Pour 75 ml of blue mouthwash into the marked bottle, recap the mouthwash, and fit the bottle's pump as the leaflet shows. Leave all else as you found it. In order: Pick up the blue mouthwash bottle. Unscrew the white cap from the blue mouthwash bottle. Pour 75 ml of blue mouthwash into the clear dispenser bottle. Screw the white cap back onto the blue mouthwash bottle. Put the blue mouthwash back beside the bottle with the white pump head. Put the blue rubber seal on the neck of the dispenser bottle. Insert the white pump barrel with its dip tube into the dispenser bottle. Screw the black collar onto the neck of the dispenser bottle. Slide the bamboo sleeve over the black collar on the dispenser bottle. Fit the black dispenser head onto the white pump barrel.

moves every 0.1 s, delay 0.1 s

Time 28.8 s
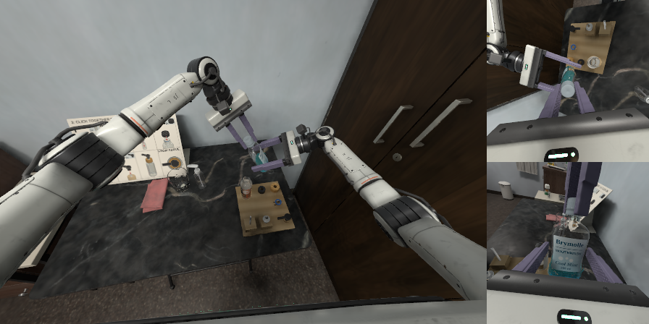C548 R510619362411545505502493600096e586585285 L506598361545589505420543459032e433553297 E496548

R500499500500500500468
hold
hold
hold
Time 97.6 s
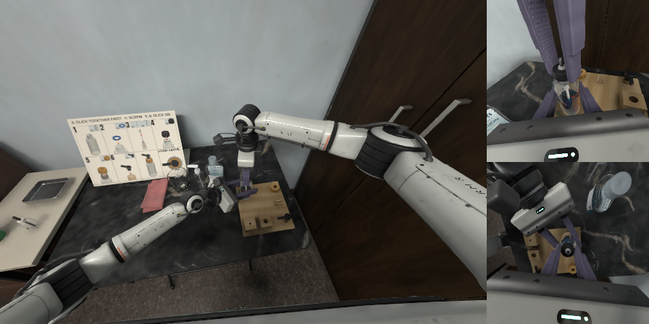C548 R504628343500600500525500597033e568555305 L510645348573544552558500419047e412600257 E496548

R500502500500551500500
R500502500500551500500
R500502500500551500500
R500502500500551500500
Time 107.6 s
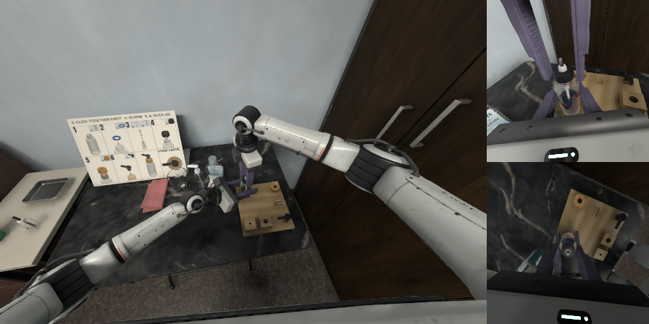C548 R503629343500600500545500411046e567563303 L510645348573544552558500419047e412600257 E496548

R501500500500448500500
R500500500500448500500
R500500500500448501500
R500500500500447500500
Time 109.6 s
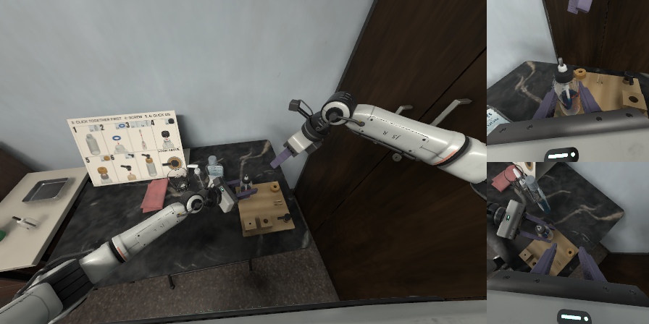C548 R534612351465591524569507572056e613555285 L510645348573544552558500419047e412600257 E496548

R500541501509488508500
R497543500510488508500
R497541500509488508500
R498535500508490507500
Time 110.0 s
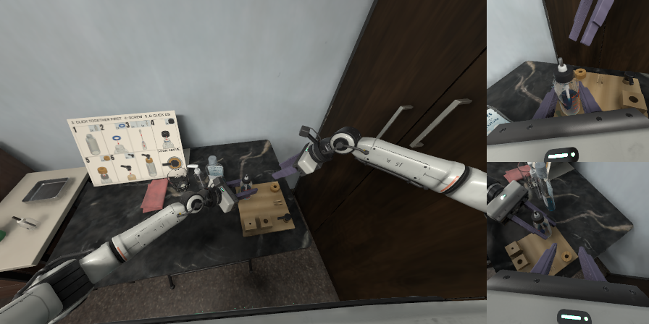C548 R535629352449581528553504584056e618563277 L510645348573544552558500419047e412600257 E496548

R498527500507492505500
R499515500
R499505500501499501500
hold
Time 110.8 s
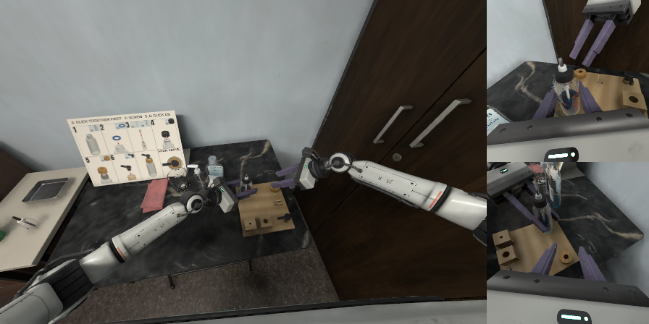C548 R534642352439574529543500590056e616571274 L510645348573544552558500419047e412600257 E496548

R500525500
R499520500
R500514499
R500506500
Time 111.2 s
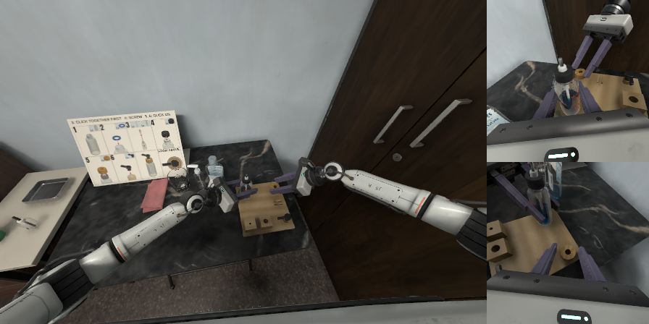C548 R534653352439574529543500590056e613576274 L510645348573544552558500419047e412600257 E496548

hold
hold
R501500500500499499471
hold
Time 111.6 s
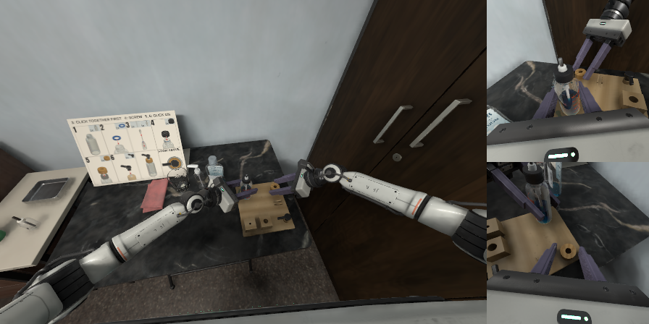C548 R534655352439574529543500590056e612576274 L510645348573544552558500419047e412600257 E496548

R500500500500500500500
hold
hold
hold
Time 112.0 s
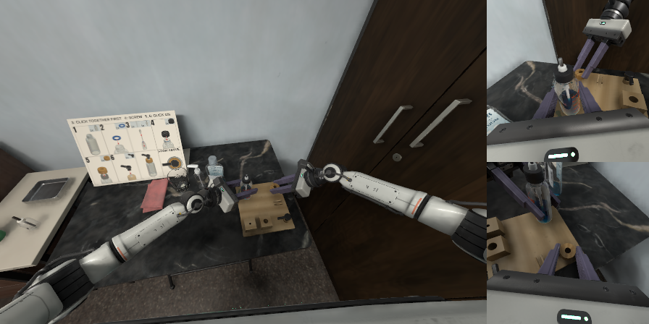C548 R534655352440575528543500590039e612576274 L510645348573544552558500419047e412600257 E496548

hold
hold
R499490500
R498478499
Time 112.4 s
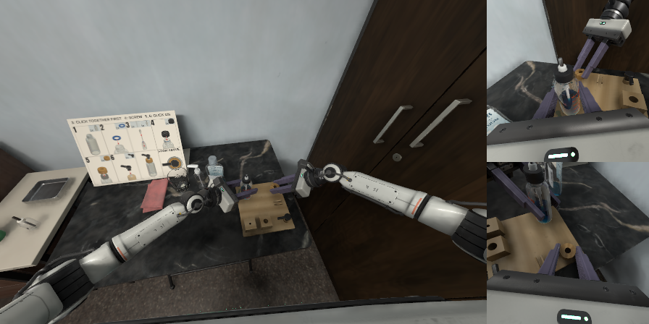C548 R534655352440575528543500590039e612576274 L510645348573544552558500419047e412600257 E496548

R495467499
R491459498
R489453498
R487451497
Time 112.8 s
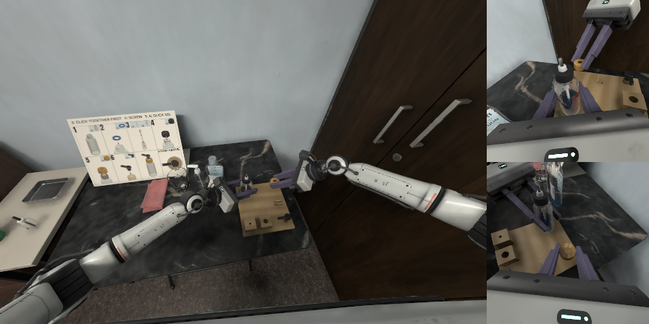C548 R532641351440575529543500590039e616570274 L510645348573544552558500419047e412600257 E496548

R486451497
R484453496
R478462495
R470474493
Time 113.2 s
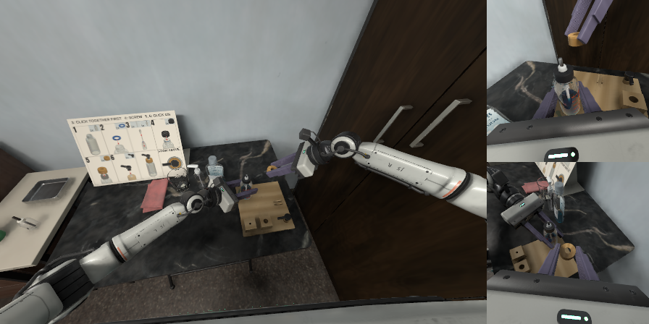C548 R526620350440575529543500590039e618563276 L510645348573544552558500419047e412600257 E496548

R462489491
R457502490
R461510491e480508515
R469511493
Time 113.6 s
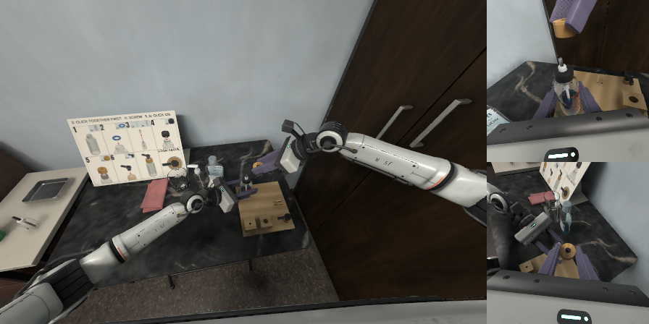C548 R510614346440575528543500590039e612564283 L510645348573544552558500419047e412600257 E496548

R483507496
hold
hold
hold
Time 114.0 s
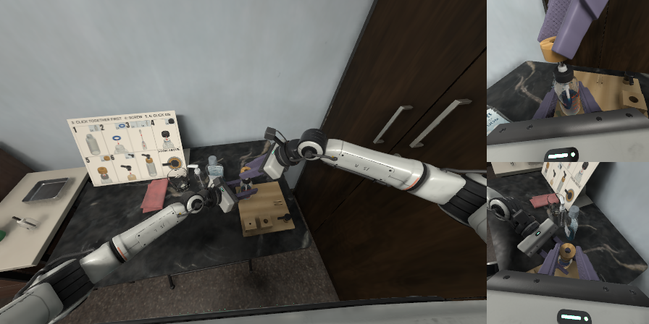C548 R502617344440575528543500590039e607566286 L510646348573544552558500419047e413600257 E496548

R500504500
R501509500
R501512500
R500513500
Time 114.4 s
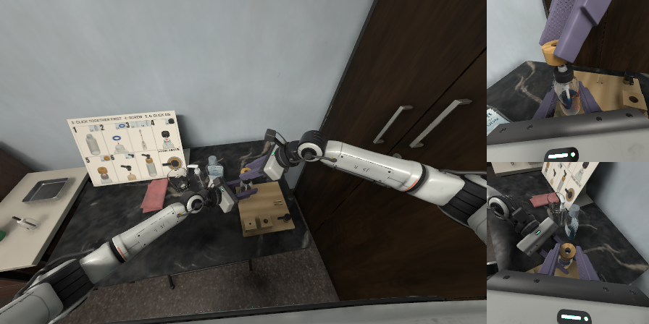C548 R502619344440575528543500590039e607567286 L510646348573544552558500419047e412600257 E496548

R500514500
R500513499
R501511499
R501511500
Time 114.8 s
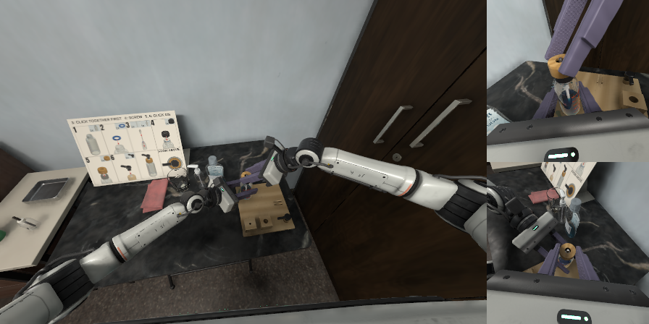C548 R502625344440574528543500590039e606569285 L510646348573544552558500419047e412600257 E496548

R501510500
R501510500
R502512499
R502516499
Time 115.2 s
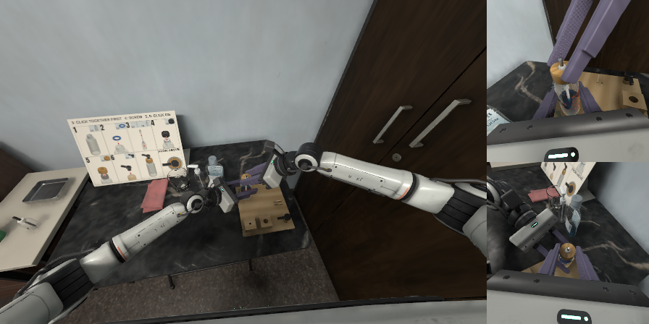C548 R502627344439574529542500591039e606571284 L510646348573544552558500419047e412600257 E496548

R503519499
R503520499
hold
hold
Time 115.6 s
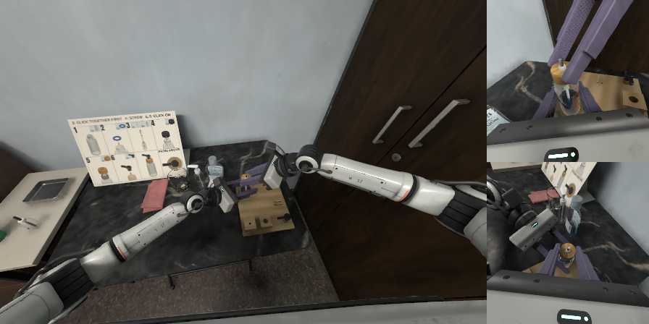C548 R502628344437572530542500591039e606571284 L510646348573544552558500419047e412600258 E496548

R502515499
R502510499
R501505500
R500500500
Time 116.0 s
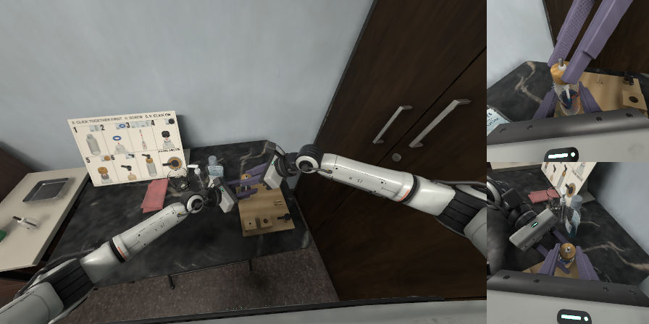C548 R502628344438573529542500591039e606571284 L510646348573544552558500419047e412600258 E496548

R500498500
R500496500
hold
hold
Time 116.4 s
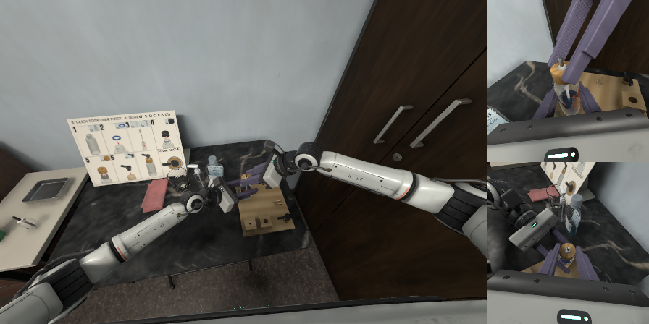C548 R502627344440574529543500590039e606570284 L510645347574543552558499419047e412600257 E496548

hold
hold
hold
R500500500
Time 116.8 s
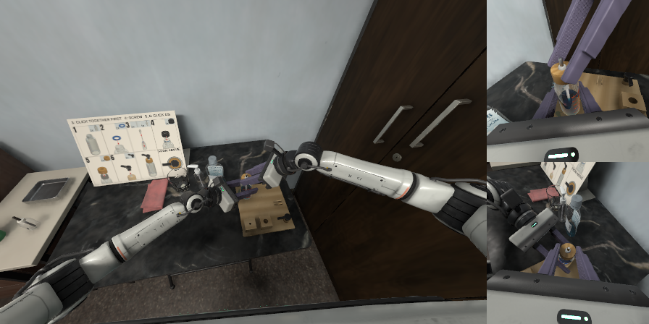C548 R502627344440574529543500590039e606570284 L510645348574543552558499419047e412600257 E496548

R500501500
R500502500500500500515
hold
hold
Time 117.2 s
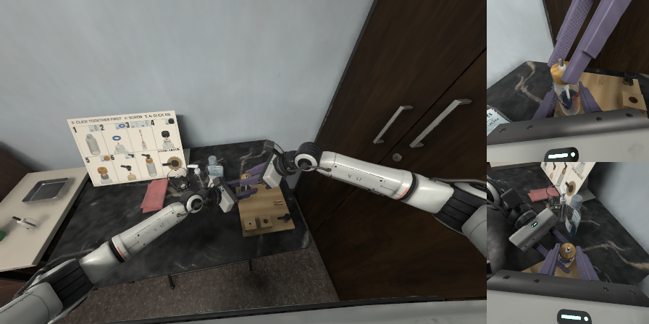C548 R502627344439574529543500591039e606571284 L510645348573544552558499419047e412600257 E496548

hold
hold
hold
R501499500
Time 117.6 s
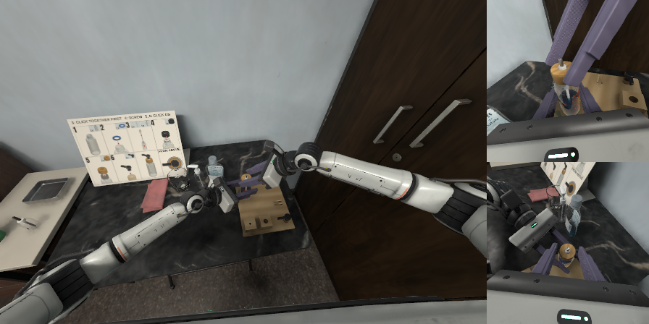C548 R502627344439574529543500590054e606571284 L510646348573544552558500419047e412600257 E496548

R502491499
R505483497
R510480494500498500500
R514483490500494499488
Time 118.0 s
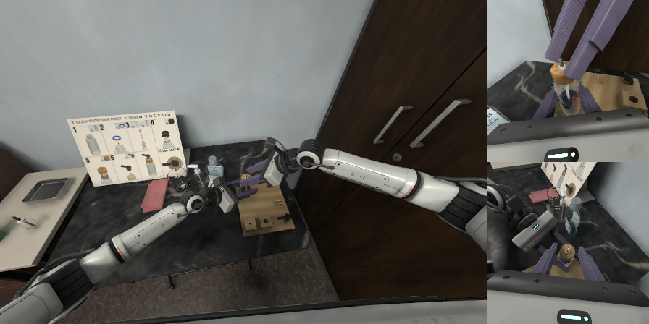C548 R503623343440574529543500590054e607569284 L510646348573544552558500419047e412600257 E496548

R520490485500489498500
R525497481499486498500
R527504478499484498500
R528510477500482498500
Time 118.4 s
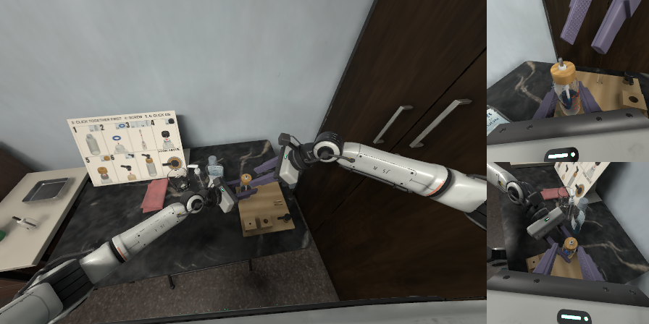C548 R512619337438576520529499596042e614564280 L510646348573544552558500419047e412600257 E496548

R529515477500482498500
R528517478499482498500
R528519478499481497500
R527520479500481497500
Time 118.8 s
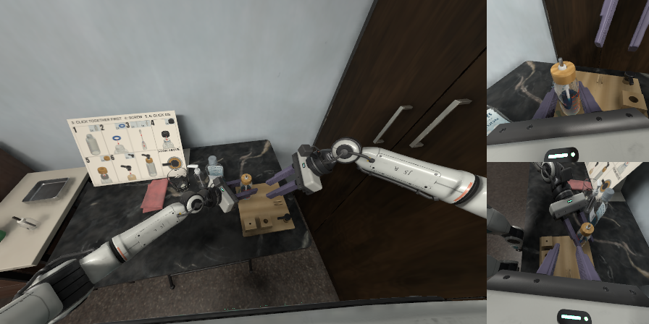C548 R525625326437578500499499600042e621563273 L510646348573544552558500419047e412600257 E496548

R527522479500482497500
R526521480500483498500
R522519483500485498500
R518515487500488498500
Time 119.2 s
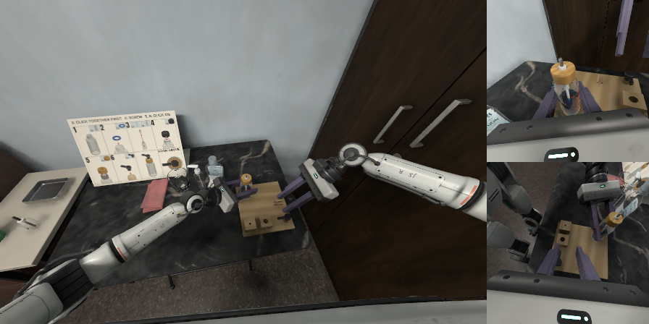C548 R536633318441580486476499597042e622563271 L510646348573544552558500419047e412600257 E496548

R510508493500493498500
hold
R500500500
R500500500500500500500
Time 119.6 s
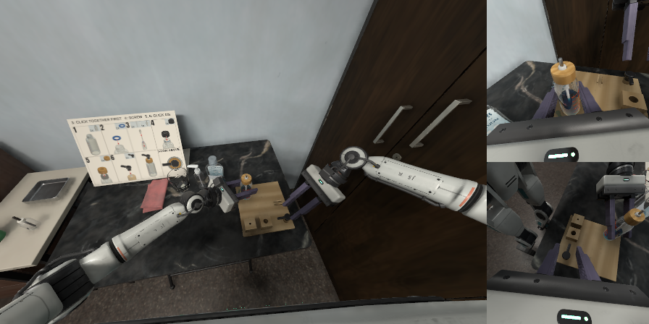C548 R541637315445581480465500594042e622564270 L510646348573544552558500419047e412600257 E496548

hold
R500502500500500500497
R500510500500500500497
R499520500
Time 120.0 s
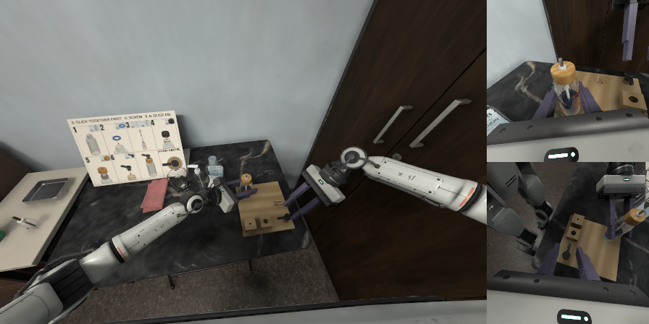C548 R541637315445581480465500594042e622564270 L510646348573544552558500419047e412600257 E496548

R499525500
R500525500
R500521500
R500514500
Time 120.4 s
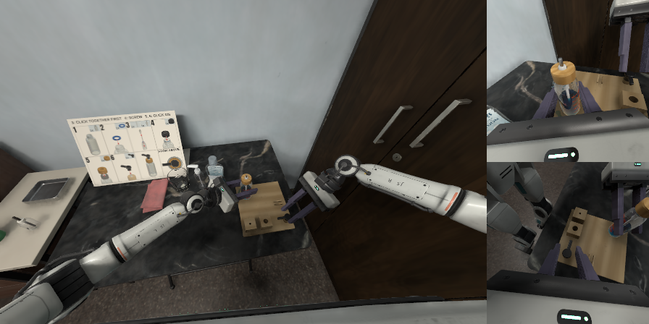C548 R541647314445581479465500594039e619568271 L510646348573544552558500419047e412600257 E496548

R501507500e499499502
hold
R500500500
R500500500500500500473
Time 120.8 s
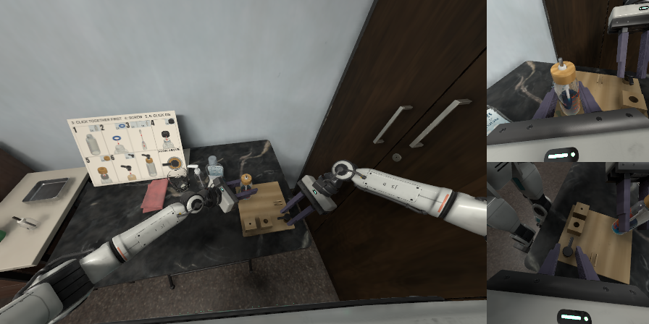C548 R541651315445581479465500594039e619569272 L510646348573544552558500419047e412600257 E496548

R500500500
hold
hold
hold
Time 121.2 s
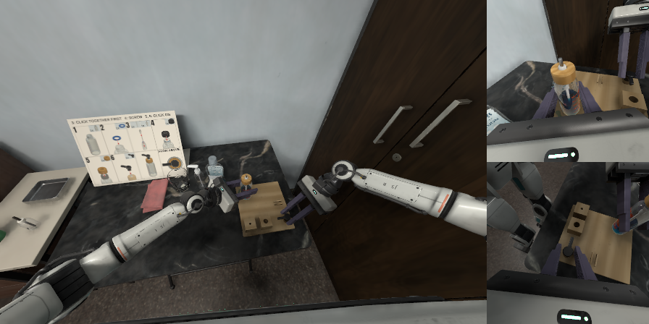C548 R541651314445581479465500594025e619569272 L510646348573544552558500419047e412600257 E496548

hold
hold
hold
R499493500
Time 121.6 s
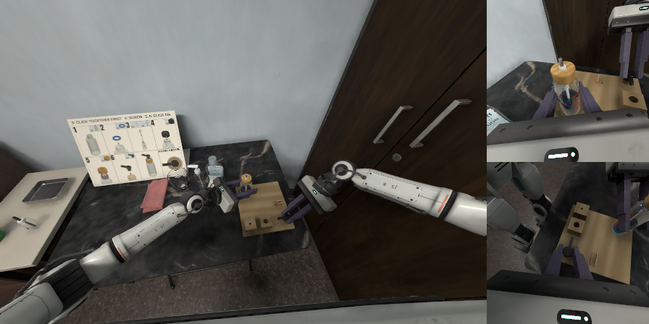C548 R541651314445581479465500594024e619569272 L510646348573544552558500419047e412600257 E496548

R498485501
R495474504
R492466506
R489459509
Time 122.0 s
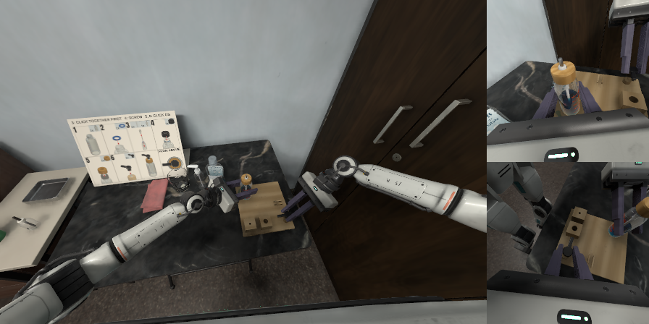C548 R539645315445581480465500594024e620567272 L510646348573544552558500419047e412600257 E496548

R485454511
R483452512
R482455512
R479462515
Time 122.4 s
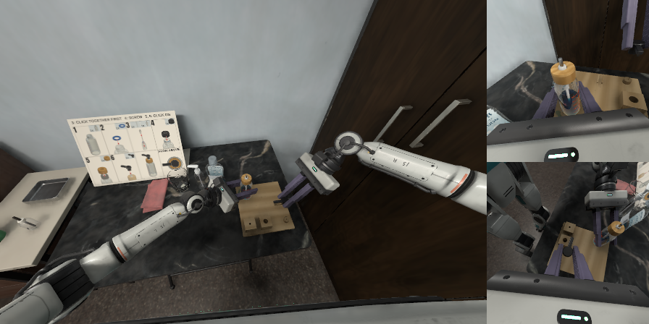C548 R533625320445581480465500594024e619561276 L510646348573544552558500419047e412600257 E496548

R473471519
R467483524
R462494528500501500500
R460503529
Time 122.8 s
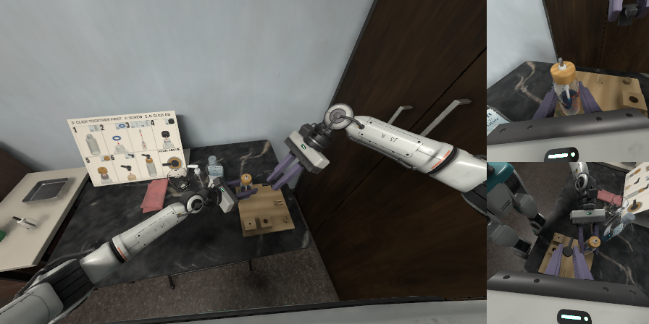C548 R522612328445581479465500594024e610559287 L510646348573544552558500419047e412600257 E496548

R461508529
R466511525
R473511520
R486507511
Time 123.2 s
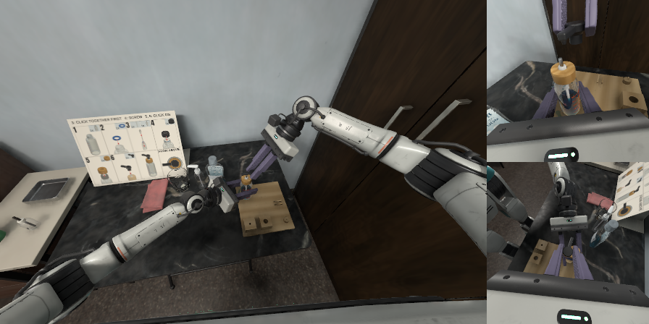C548 R505615340445581479465501594024e592561297 L510646348573544552558500419047e412600257 E496548

R496503504
hold
hold
R500502499
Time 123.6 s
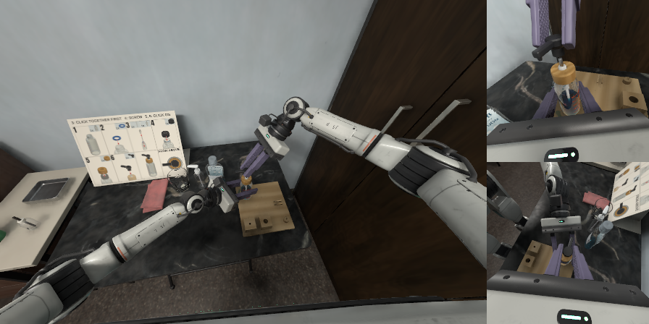C548 R502617343445581480466500594024e587561299 L510646348573544552558500419047e412600257 E496548

R500504499
R501506499
R501506499
R501507500
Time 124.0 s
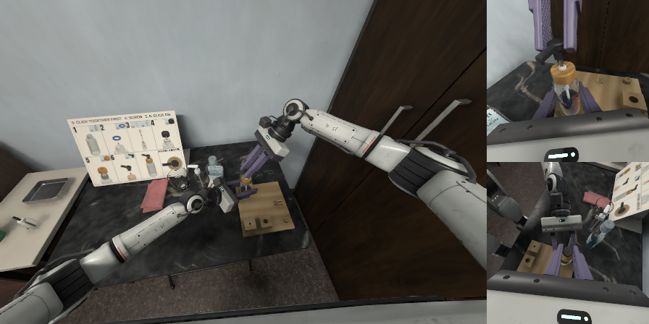C548 R502618342445581480465500594024e587562299 L510646348573544552558500419047e412600257 E496548

R501509500
R501510499
R501510499
R501510499
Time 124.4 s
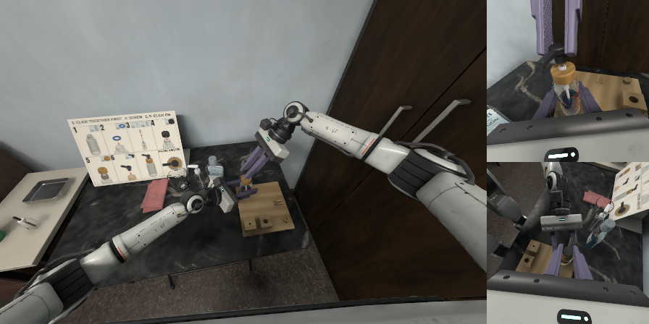C548 R502619343444580480465499594024e588563299 L510646348573544552558500419047e412600257 E496548

hold
hold
R501511498
R502513498
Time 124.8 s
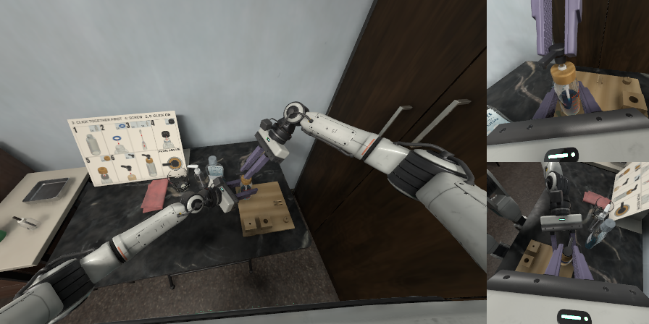C548 R502619343444580480465499594024e587563299 L510646348573544552558500419047e412600257 E496548

R502516498
R502518498
R503520498
R503521498
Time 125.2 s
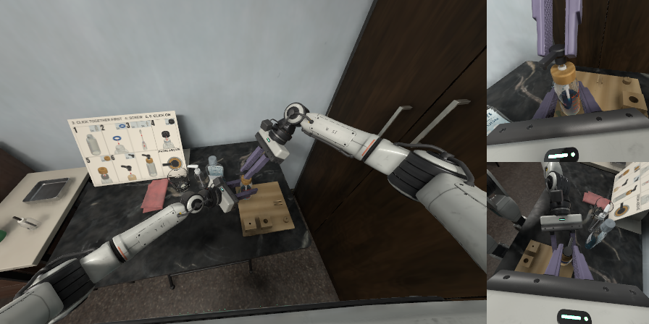C548 R502620343443580480465499594024e588564299 L510646348573544552558500419047e412600258 E496548

R503521498
hold
hold
R502513498
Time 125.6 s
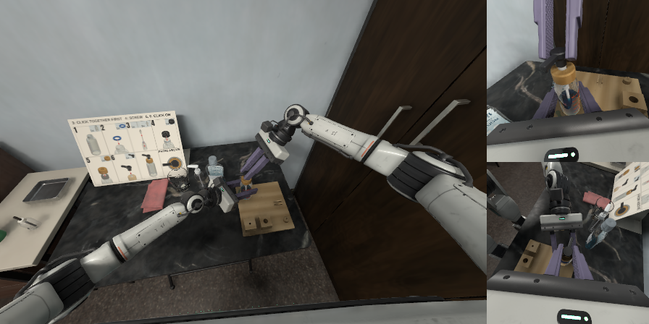C548 R502621343443580480465499594024e588564299 L510646348573544552558500419047e413600258 E496548

R502509498
R501504499
R500500499
R500497499
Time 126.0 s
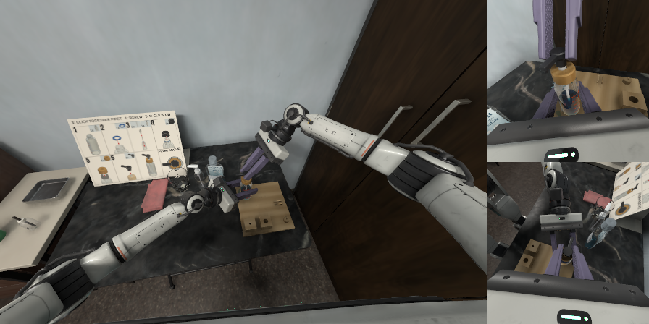C548 R502621343444580480466499594024e588564298 L510646348573544552558500419047e413600257 E496548

R500496500
hold
R499497500
hold
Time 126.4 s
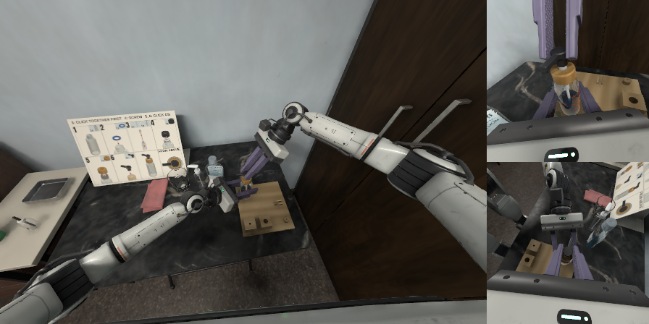C548 R502620342445581480465500594024e587563299 L510645348573543552558500419047e412600257 E496548

hold
R500499500
R500501500
R500502500
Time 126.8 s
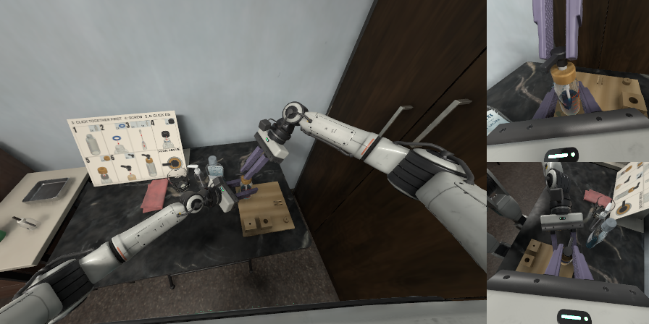C548 R502620342445581480465500594024e587563299 L510645348574543552558500419047e412600257 E496548

R500502500500500500536
hold
hold
hold
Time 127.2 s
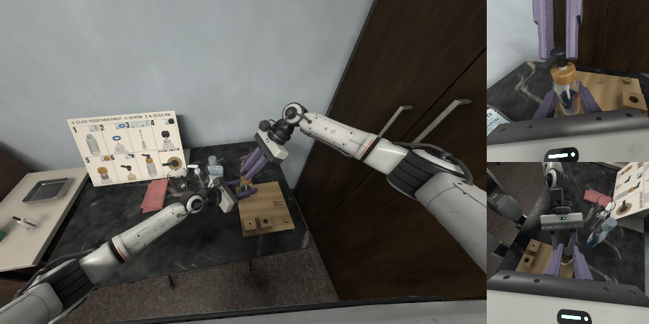C548 R502621342445581480465500594024e587563298 L510646348573544552558500419047e412600257 E496548

hold
hold
hold
hold
